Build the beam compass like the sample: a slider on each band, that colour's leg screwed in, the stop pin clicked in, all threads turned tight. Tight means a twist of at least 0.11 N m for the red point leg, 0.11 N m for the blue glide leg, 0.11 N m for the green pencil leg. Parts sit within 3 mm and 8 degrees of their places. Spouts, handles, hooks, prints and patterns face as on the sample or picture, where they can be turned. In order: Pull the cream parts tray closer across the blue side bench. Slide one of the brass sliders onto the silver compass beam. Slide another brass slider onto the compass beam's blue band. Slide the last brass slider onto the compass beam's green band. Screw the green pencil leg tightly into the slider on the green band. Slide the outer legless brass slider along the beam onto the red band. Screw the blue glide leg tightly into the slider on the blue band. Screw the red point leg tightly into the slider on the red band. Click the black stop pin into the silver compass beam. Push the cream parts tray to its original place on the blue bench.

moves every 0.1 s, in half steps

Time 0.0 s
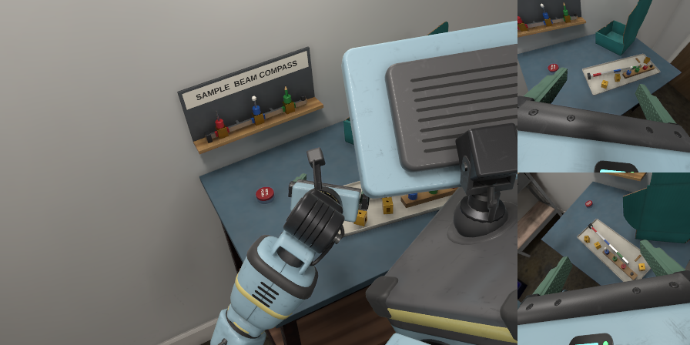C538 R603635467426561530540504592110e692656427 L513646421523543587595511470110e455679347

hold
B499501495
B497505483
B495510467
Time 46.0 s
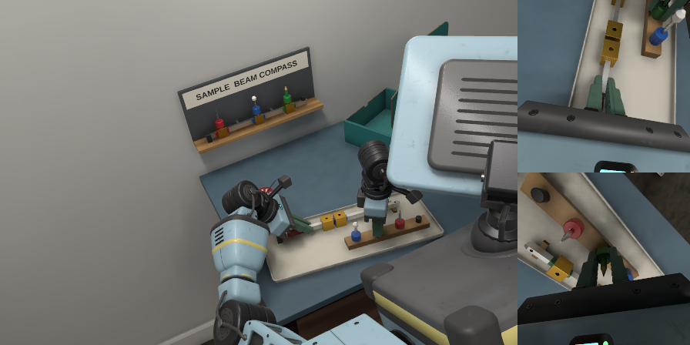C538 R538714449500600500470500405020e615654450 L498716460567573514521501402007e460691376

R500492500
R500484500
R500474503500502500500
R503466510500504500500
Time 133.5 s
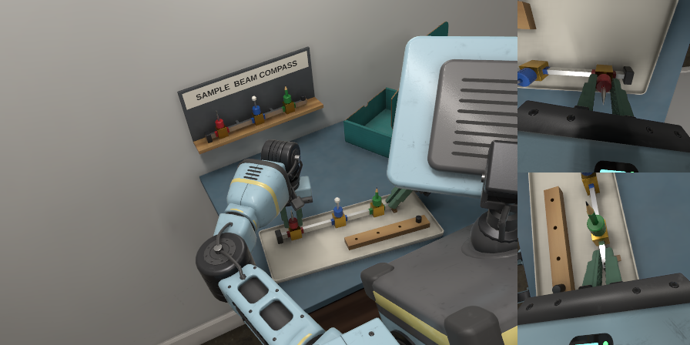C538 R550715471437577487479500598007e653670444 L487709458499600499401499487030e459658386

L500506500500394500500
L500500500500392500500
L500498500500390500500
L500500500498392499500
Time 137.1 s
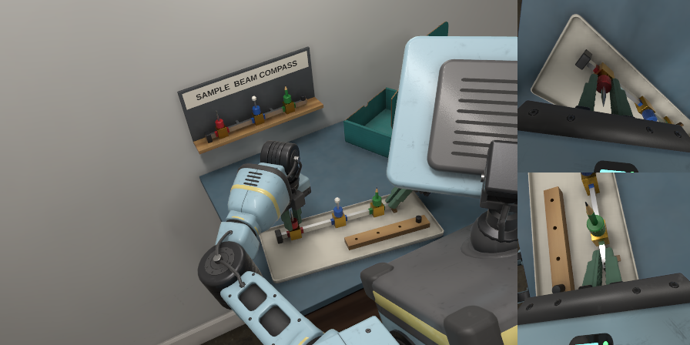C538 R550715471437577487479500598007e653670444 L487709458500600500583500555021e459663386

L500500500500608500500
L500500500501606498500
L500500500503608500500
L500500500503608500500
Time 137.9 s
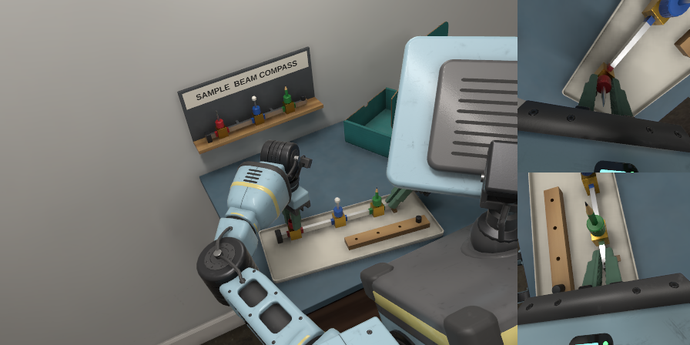C538 R550715471437577487479500598007e653670444 L487709458500600499551499414021e459660386

L500500500503608500500
L500500500503608500500
L500500500501606498500
L500500500500608500500
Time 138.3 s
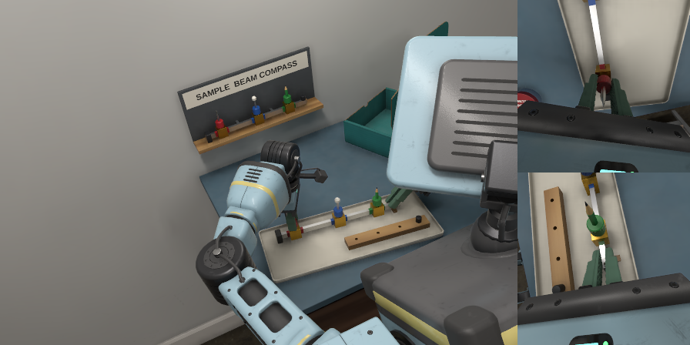C538 R550715471437577487479500598007e653670444 L487709458500600500473500404021e459659386

L500500500500608500500
L500500500502608501500
L500500500503608500500
L500500500500608500500
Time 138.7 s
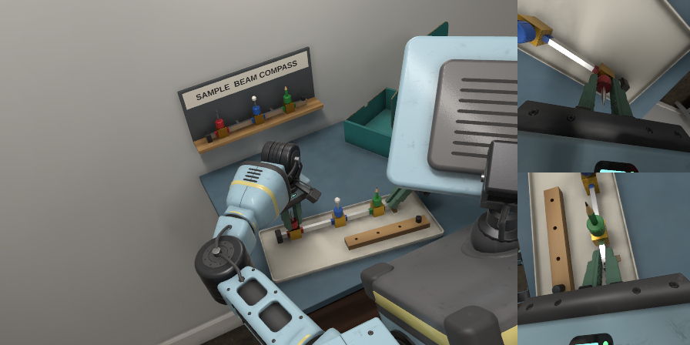C538 R550715471437577487479500598007e653670444 L487709458500600501412500453021e458659386

L500500500500608500500
L500500500500602500500
L500500500500562500500
L500500500500522500500
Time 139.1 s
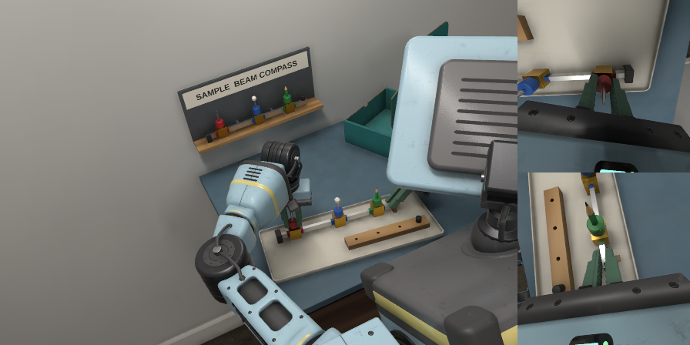C538 R550715471437577487479500598007e653670444 L487709458500600500400500510021e459658386

hold
hold
L500500500500454500508
L500500500500410500500
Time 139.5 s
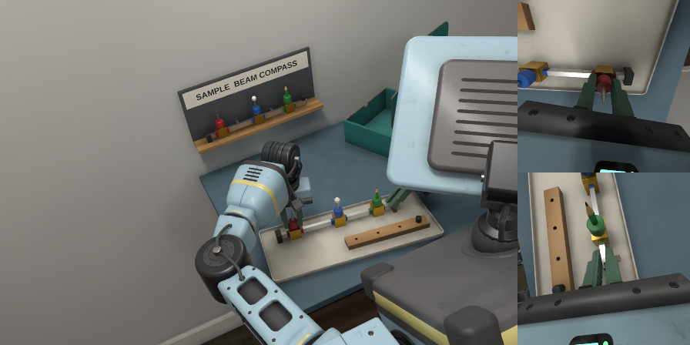C538 R550715471437577487479500598007e653670444 L487709458500600500401500487029e458658386

L500500500498394499500
L500500500498392499500
L500500500498392499500
L500500500498392499500
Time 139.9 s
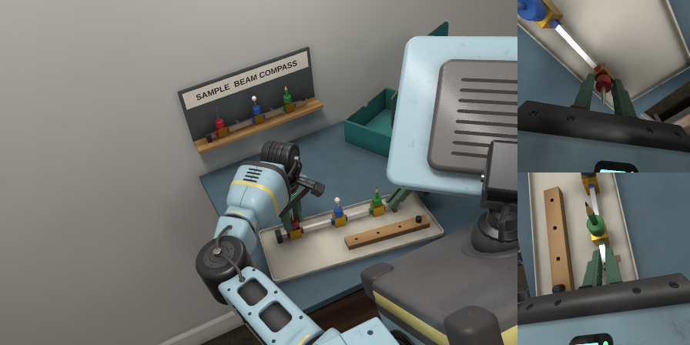C538 R550715471437577487479500598007e653670444 L487709458500600500441500419029e459659386

L500500500498392499500
L501500498500392500500
L501500498499392502500
L500500500498394499500
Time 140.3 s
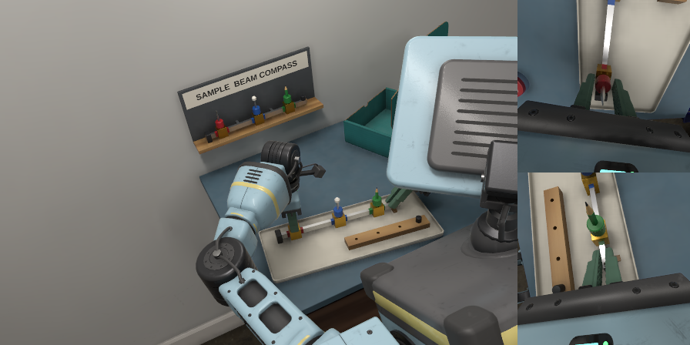C538 R550715471437577487479500598007e653670444 L488709458500600500518500402029e459660386

L500500500498392499500
L498500499498392499500e499496502
L500500500498392499500
L499500502497392500500
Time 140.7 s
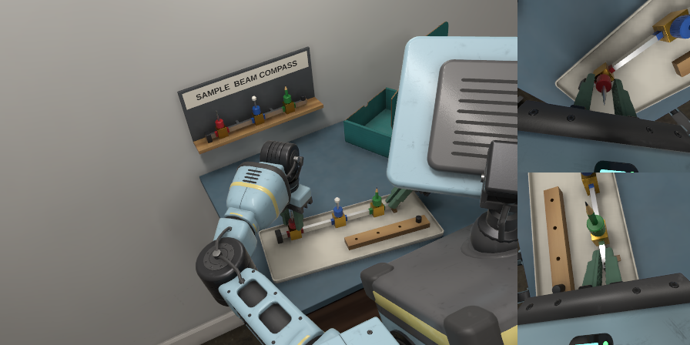C538 R550715471437577487479500598007e653670444 L487709458501600500583499445029e459660386

L500500500497390500500
L500500500500392500500
L500500500500394500500
L500500500498392499500
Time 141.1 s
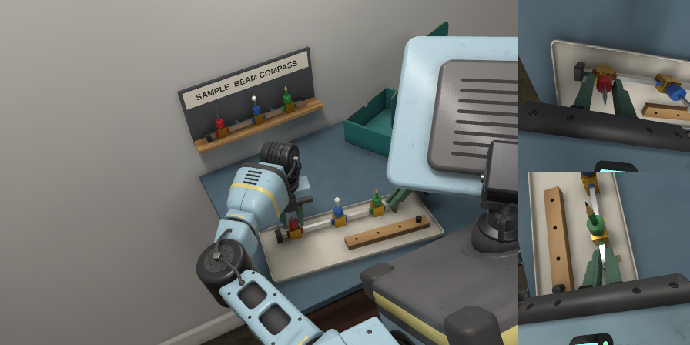C538 R550715471437577487479500598007e653670444 L487709458500600500597500523029e459661386

L500500500498392499500
L500500500497392500500
L500500500497392500500
L500500500500394500500
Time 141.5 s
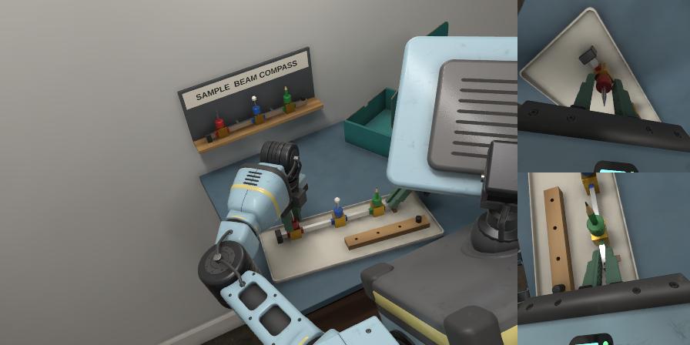C538 R550715471437577487479500598007e653670444 L487709458500600500550500587029e459663386

L500500500500392500500
L500500500498392499500
L500500500498392499500
L500500500497392500500
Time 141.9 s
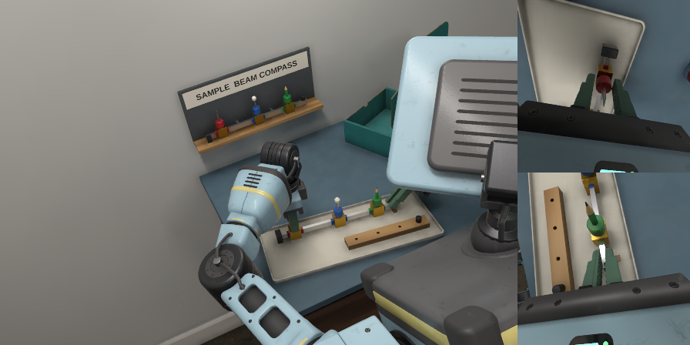C538 R550715471437577487479500598007e653670444 L487709458500600501472499596029e459664386

L500500500497392500500
L500500500498406499490
L500502500500484500500
L500502500502564501500
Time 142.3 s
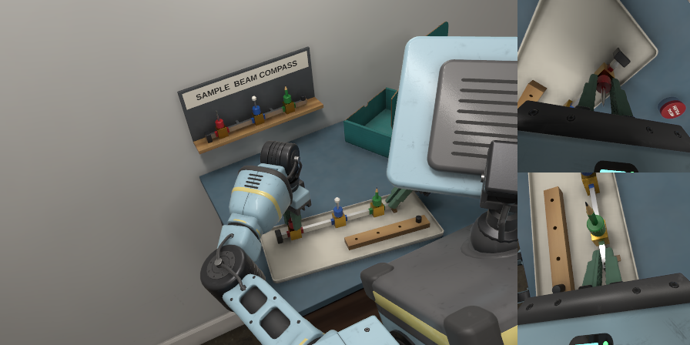C538 R550715471437577487479500598007e653670444 L487709458500600500440499580021e460665386

L500502500502600501500
L500502500500608500497
L500502500500608500500
L500502500502608501500
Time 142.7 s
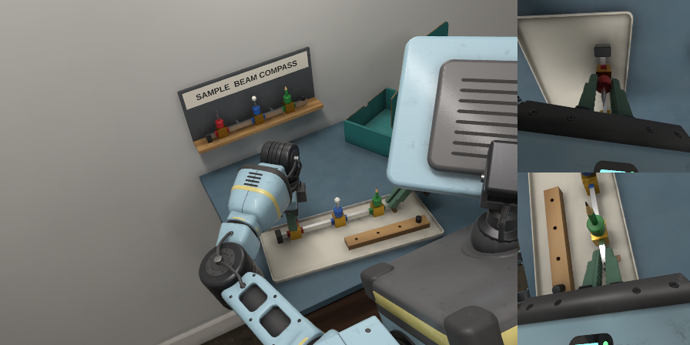C538 R550715471437577487479500598007e653670444 L487709458500600500516500599021e459664386

L500500500503610500500
L500500500503608500500
L500502500502608501500
L500502500502608501500
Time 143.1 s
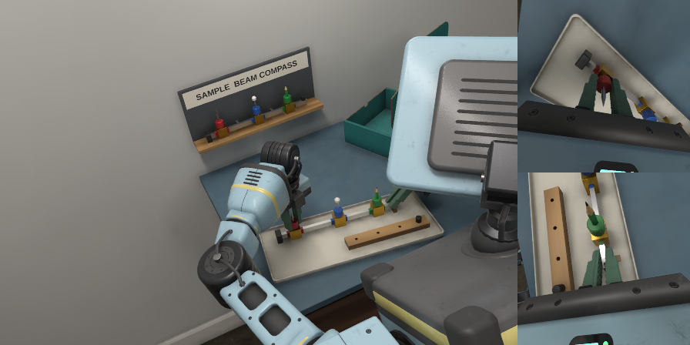C538 R550715471437577487479500598007e653670444 L487709458500600500583500556021e459662386

L500502500500608500500
L500502500501608498500
L500502500503608500500
L500502500503606500500
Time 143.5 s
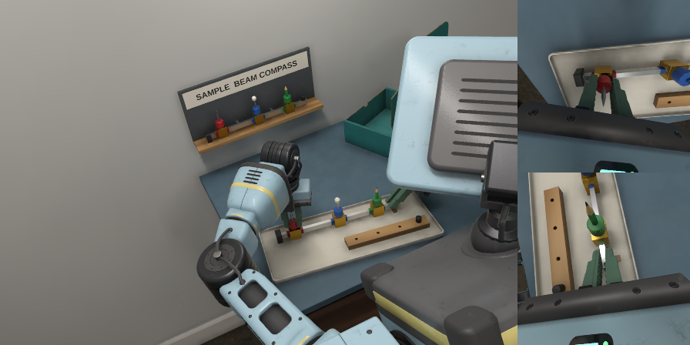C538 R550715471437577487479500598007e653670444 L487709458500600500598500479021e459661386

L500502500502608501500
L500502500500608500500
L500502500501608498500
L500502500501608498500
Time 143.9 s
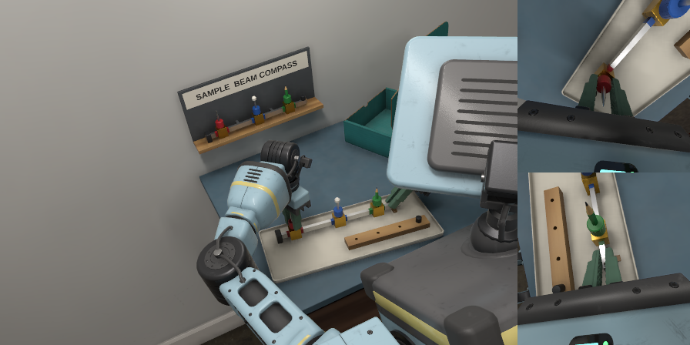C538 R550715471437577486479500598007e653670444 L487709458500600500551500414021e459660386

L500502500503608500500
L500502500503606500500
L500502500500608500500
L500502500500608500500
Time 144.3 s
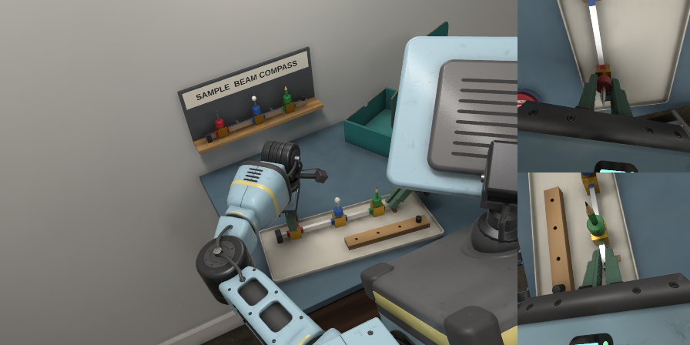C538 R550715471437577487479500598007e653670444 L487709458499600499473499404021e459659386

L500502500503606500500
L500502500503608500500
L500500500500608500500
L500500500500608500500
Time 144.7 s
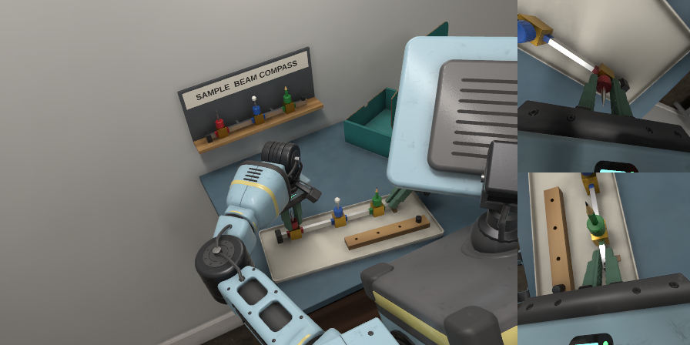C538 R550715471437577487479500598007e653670444 L487709458500600500412500453021e458658386

L500500500500608500500
L500500500502600501500
L500500500500562500500
L500500500500522500500
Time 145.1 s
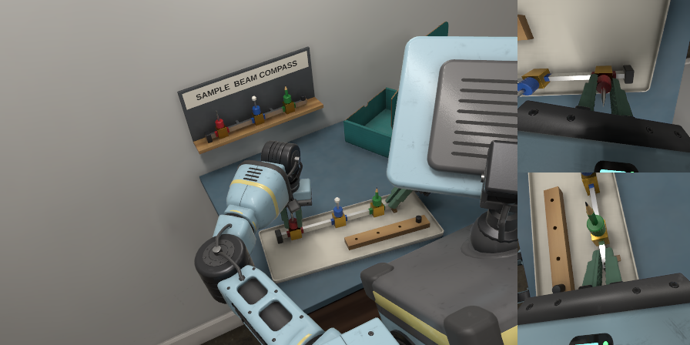C538 R550715471437577487479500598007e653670444 L487709458500600500400500509021e458658386

hold
hold
L500500500498454499508
L500500500498410499500
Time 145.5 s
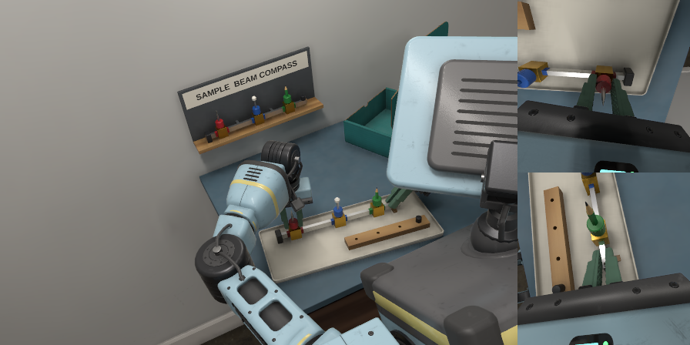C538 R550715471437577487479500598007e653670444 L487709458500600500401500486029e458658386

L500500500498394499500
L500500500500392500500
L500502500500392500500
L500500500498394499500
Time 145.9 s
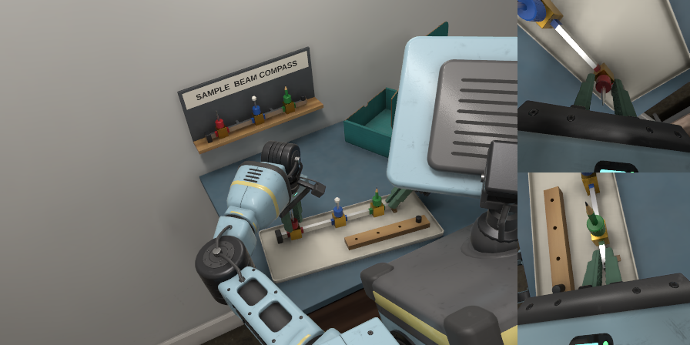C538 R550715471437577487479500598007e653670444 L487709458500600500441500419029e458659386

L500500500498392499500
L500500500498392499500
L500500500498392499500
L500500500498392499500
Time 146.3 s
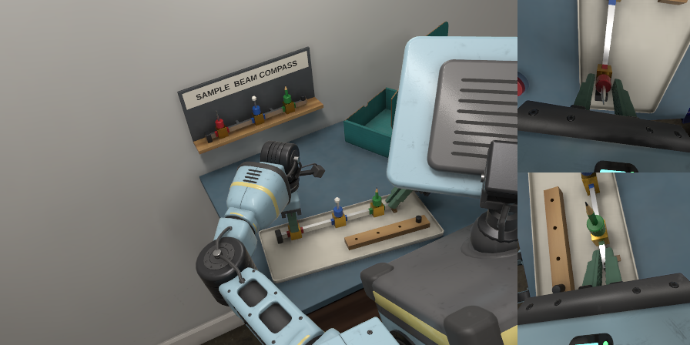C538 R550715471437577487479500598007e653670444 L487709458500600500518500402029e459660386

L500500500499392502500
L500500500499392502500
L500500500498394499500
L500500500498392499500
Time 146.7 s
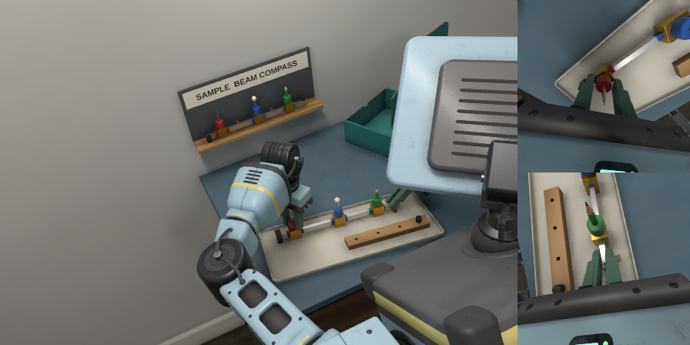C538 R550715471437577487479500598007e653670444 L487709458500600500584500446029e459661386

L500500500498392499500
L500500500500394500500
L498500499499392502500
L500500500498392499500e498498499
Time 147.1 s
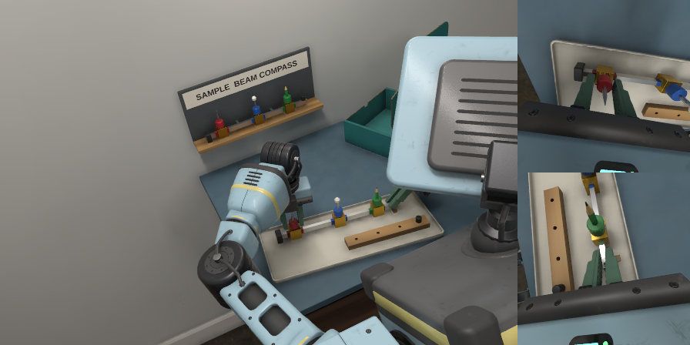C538 R550715471437577487479500598007e653670444 L487709458500600500597500523029e459662386

L500500500498392499500
L499500502498392499500
L500500500498392499500
L500500500497392500500
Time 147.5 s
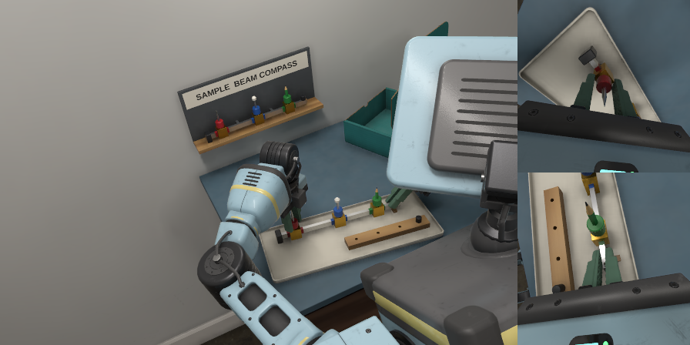C538 R550715471437577487479500598007e653670444 L487709458501600500550499586029e459663386

L500500500497394500500
L500502500499394502500
L500500500500392500500
L501500498498392499500
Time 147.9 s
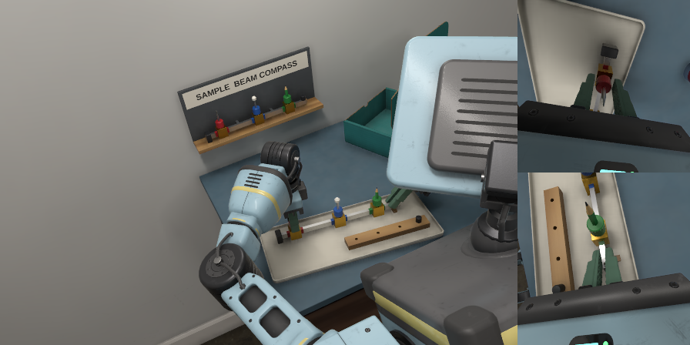C538 R550715471437577487479500598007e653670444 L487709458500600501472499596029e459664386

L498500499498394499500
L500500500498408499490
L500500500500482500500
L500500500502562501500
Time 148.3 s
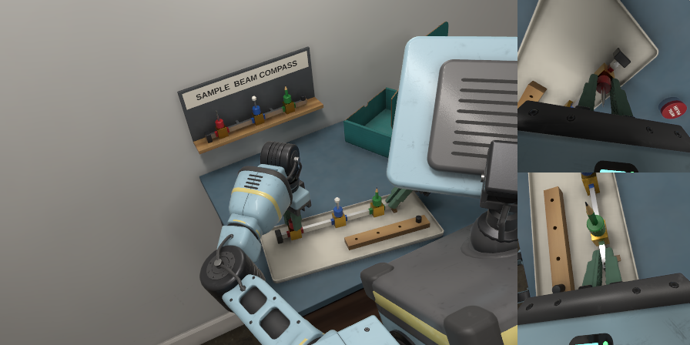C538 R550715471437577487479500598007e653670444 L487709458500600501441500580021e460666386

L500500500502600501500
L500500500500608500500
L500500500500610500500
L500500500502608501500
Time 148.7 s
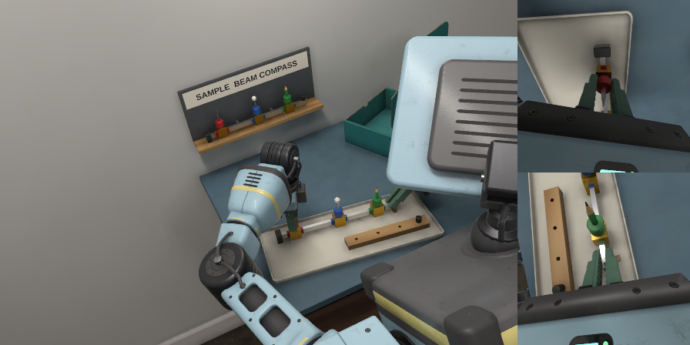C538 R550715471437577487479500598007e653670444 L487709458500600500517500599021e459664386

L500500500502606501500
L500500500503608500500
L500500500503608500500
L500500500502608501500
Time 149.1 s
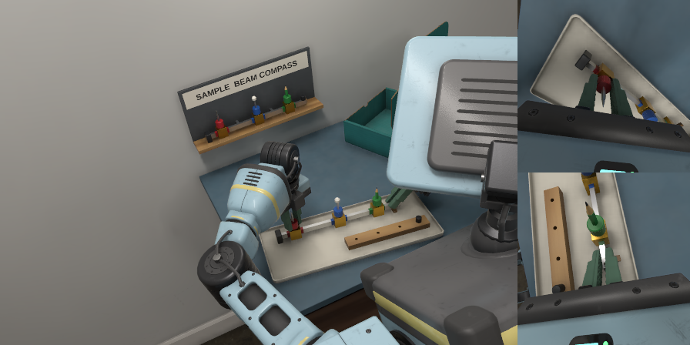C538 R550715471437577487479500598007e653670444 L487709458500600500583500556021e459662386

L500500500502608501500
L500500500501608498500
L500500500501608498500
L500500500502608501500
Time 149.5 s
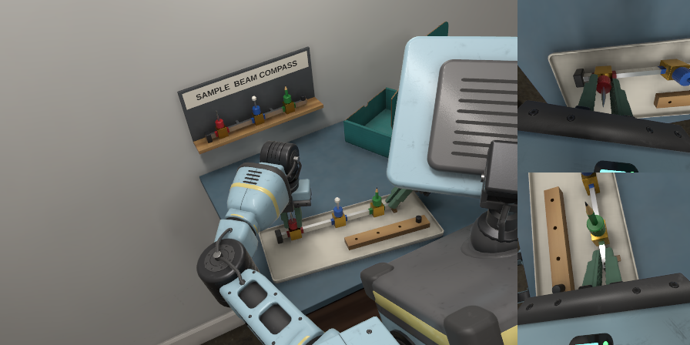C538 R550715471437577486479500598007e653670444 L487709458500600500598500478021e459661386

L500500500502608501500
L500500500503608500500
L500500500501608498500
L500500500502608501500
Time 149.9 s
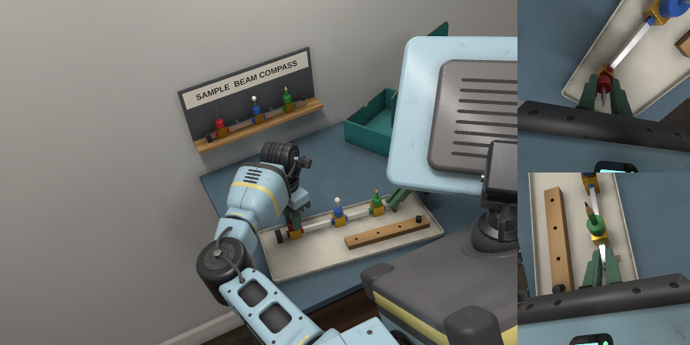C538 R550715471437576486479500598007e653670444 L487709458500600500551500414021e459660386

L500500500502606501500
L500500500500606500500
L500500500500606500500
L500500500503608500500
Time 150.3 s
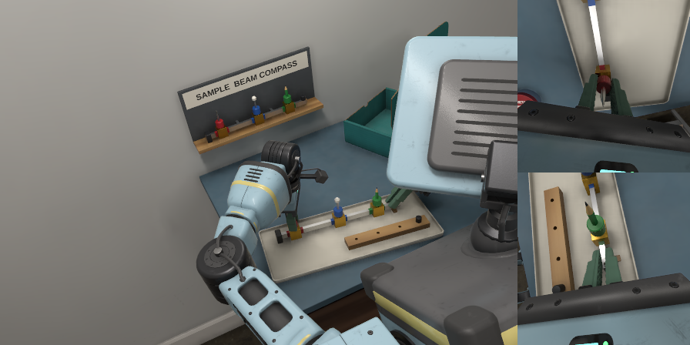C538 R550715471437577486479500598007e653670444 L487709458499600500474499404021e459659386

L500500500503608500500
L500500500500608500500
L500500500500606500500
L500500500502608501500
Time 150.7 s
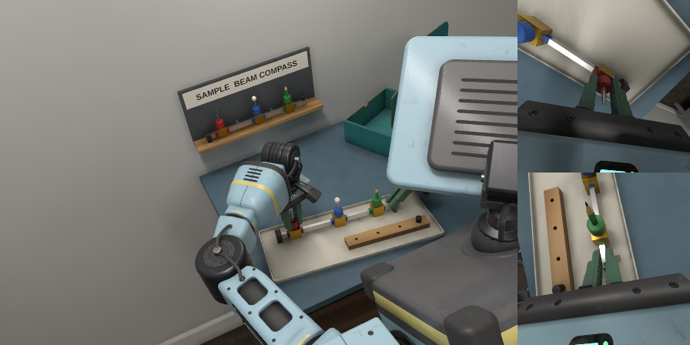C538 R550715471437577487479500598007e653670444 L487710458500600500412500452021e459659386

L500500500502610501500
L499500502500602500500
L499500502500562500500
L500500500500522500500
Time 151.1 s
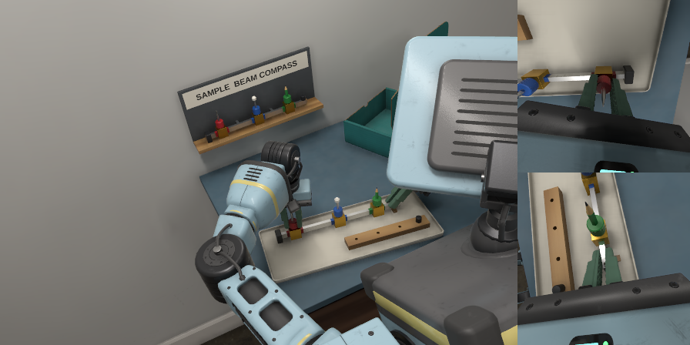C538 R550715471437577487479500598007e653670444 L487710458499600500400499509021e459658386

hold
hold
L500500500500454500508
L500500500500410500500
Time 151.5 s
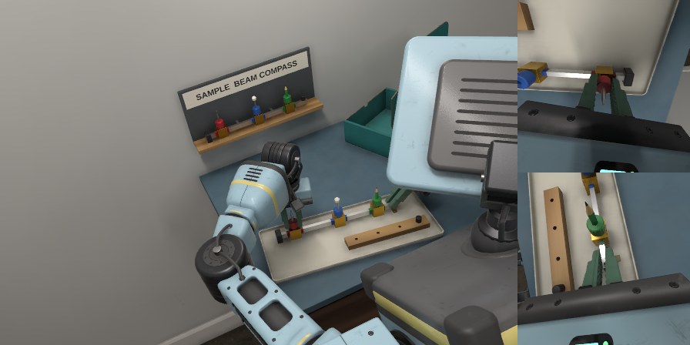C538 R550715471437577487479500598007e653670444 L487710458499600500401499487028e458658386

L500500500498394499500
L500500500498392499500
L500500500498392499500
L500500500498392499500
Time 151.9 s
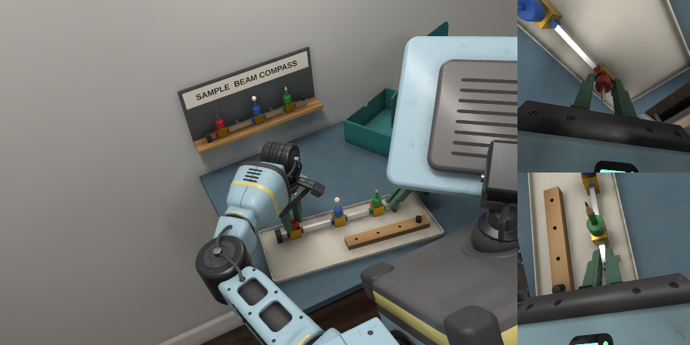C538 R550715471437577487479500598007e653670444 L487710458500600500441500419029e459659386

L500500500500392500500
L500500500499392502500
L500500500498392499500
L502500501498392499500
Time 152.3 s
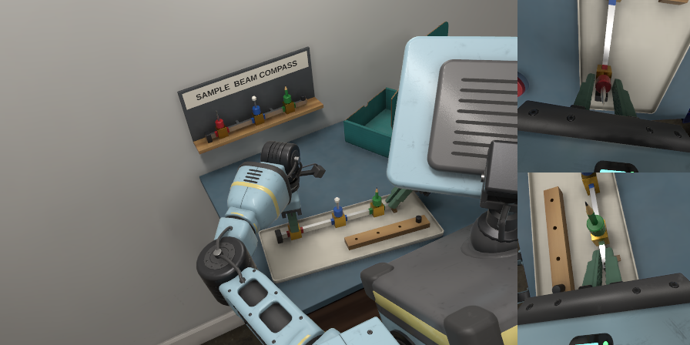C538 R550715471437577487479500598007e653670444 L487710458500600500519500402029e459660386

L500500500498392499500
L500500500498394499500
L498500499499392502500
L500500500499392502500
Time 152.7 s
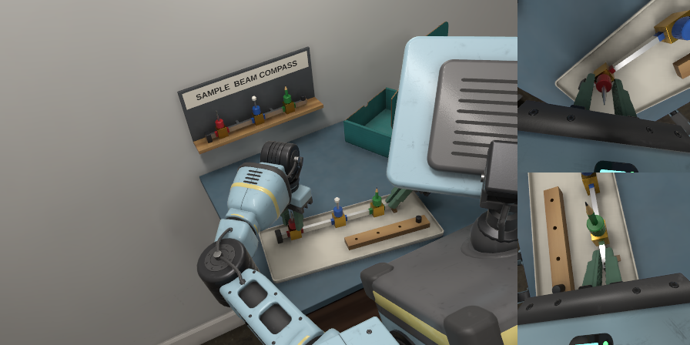C538 R550715471437577487479500598007e653670444 L487709458500600500584500446029e459661386

L502500501498394499500
L500500500498392499500
L500500500500392500500e497498498
L500500500500392500500
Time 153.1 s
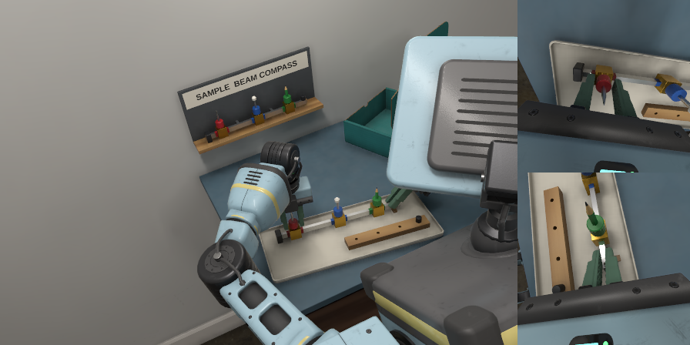C538 R550715471437577487479500598007e653670444 L487710458500600500597500523029e459662386

L499500502498392499500
L500500500498392499500
L500500500497392500500
L500500500497392500500
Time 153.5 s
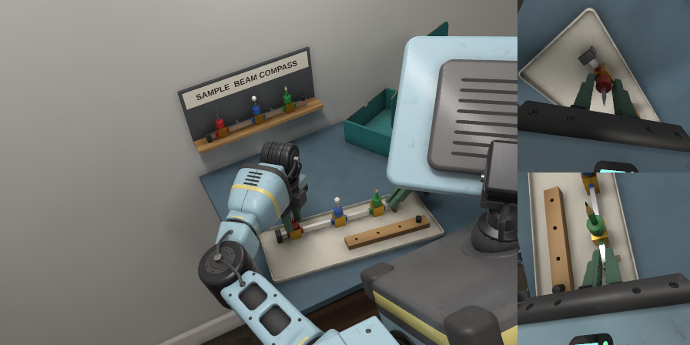C538 R550715471437577487479500598007e653670444 L487709458500600500550500586029e459663386

L500502500498392499500
L500502500500392500500
L500500500499392502500
L502498501498392499500
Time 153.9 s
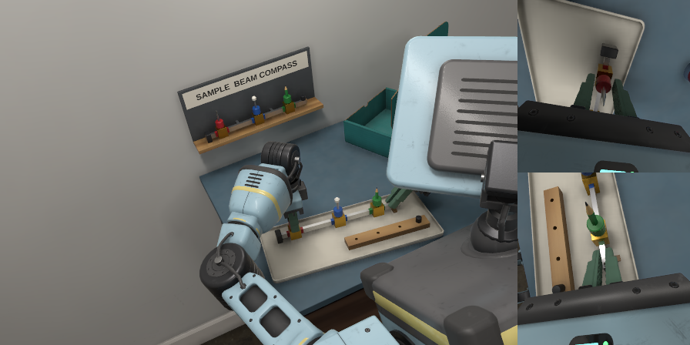C538 R550715471437577487479500598007e653670444 L488710458500600500472500596029e460664386

L500500500498392499500
L500500500498408499490
L500500500500482500500
L500500500502562501500
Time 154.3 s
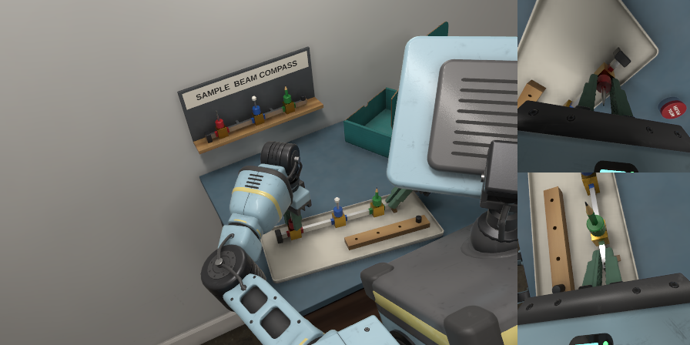C538 R550715471437577487479500598007e653670444 L487710458500600501440500580021e460665386

L500500500502600501500
L500500500500608500497
L500500500500610500500
L500500500502608501500
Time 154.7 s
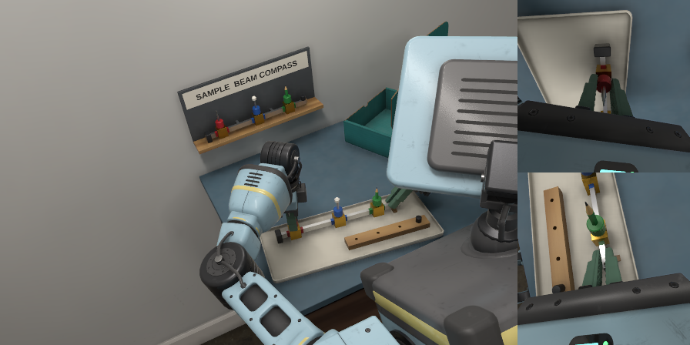C538 R550715471437577487479500598007e653670444 L488710458500600500517500599021e460664386

L500500500503606500500
L499500502503608500500
L499500502502608501500
L500500500502606501500
